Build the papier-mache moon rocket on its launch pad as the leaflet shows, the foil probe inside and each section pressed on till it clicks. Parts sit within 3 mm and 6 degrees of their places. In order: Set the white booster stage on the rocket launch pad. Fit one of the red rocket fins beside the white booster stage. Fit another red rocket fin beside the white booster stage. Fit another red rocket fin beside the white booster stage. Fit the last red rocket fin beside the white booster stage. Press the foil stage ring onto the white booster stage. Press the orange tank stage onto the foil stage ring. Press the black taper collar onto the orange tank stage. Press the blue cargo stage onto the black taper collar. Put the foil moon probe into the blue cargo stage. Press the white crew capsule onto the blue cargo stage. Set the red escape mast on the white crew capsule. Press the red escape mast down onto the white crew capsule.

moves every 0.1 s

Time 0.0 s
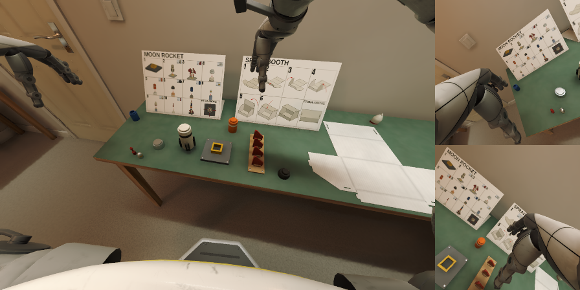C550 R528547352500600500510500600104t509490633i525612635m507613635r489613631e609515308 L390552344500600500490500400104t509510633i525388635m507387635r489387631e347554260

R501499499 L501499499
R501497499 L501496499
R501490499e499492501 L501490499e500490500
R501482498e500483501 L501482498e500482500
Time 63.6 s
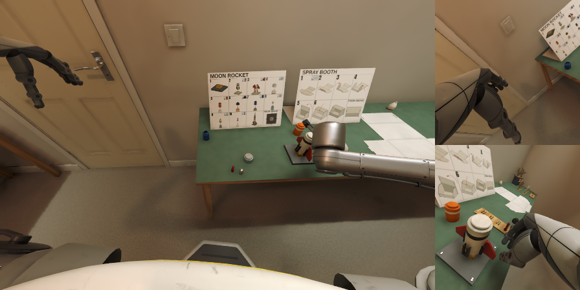C550 R607622339505598518597491521016t516534635i525567635m506566636r489545564e647560269 L390552344500600500490500400104t509510633i525388635m507387635r489387631e346554260

R528489466500480501500r500499506
R535497461500473501500
R539501462500469501500r500499504
R539502468500468501500
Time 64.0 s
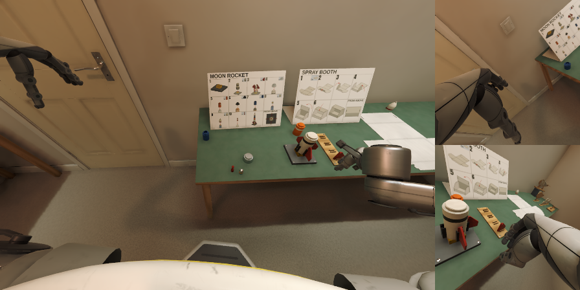C550 R620620324498598518584492554017t516534635i525567635m507567636r489544570e654540239 L389552344500600500490500400104t509510633i525388635m507387635r489387631e346554260

R536502485500467501500
R534503506500467501500
R533503526500468501500
R532503541500468501500
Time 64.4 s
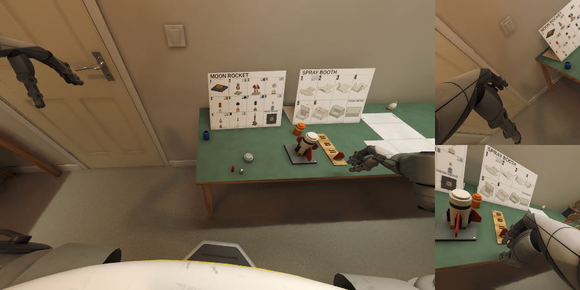C550 R634622325490598514550493586017t516534635i525567635m507567636r489544571e652526226 L390552344500600500490500400104t509510633i525388635m507387635r489387631e346554261

R528501543501471501500
R520500534502479501500
R515500526502485500500
R513500523501486500500
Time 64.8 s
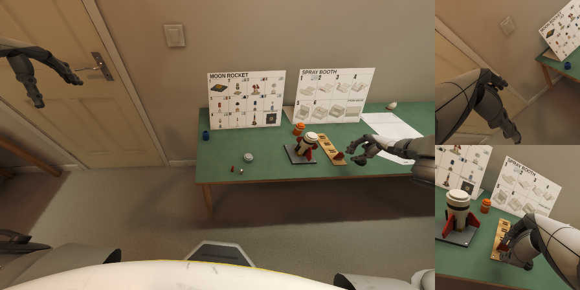C550 R644623341484598509516493599017t516534635i525567635m507567636r489544571e653532233 L389552344500600500490500400104t509510633i525388635m507387635r489387631e346554260

R512502522501487500500e498499529
R511508521501488499500e497499532
R511514519500489498500e497506532
R507521511499492499500e499515523
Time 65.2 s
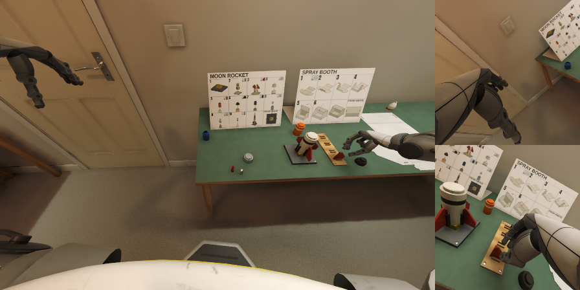C550 R648628349482598507498492600017t516534635i525567635m507567636r489544571e652532245 L389552344500600500490500400104t509510633i525388635m507387635r489387631e346554260

R503526505500496500500e500518517
R502526500e499513513
R501519499
R500510499
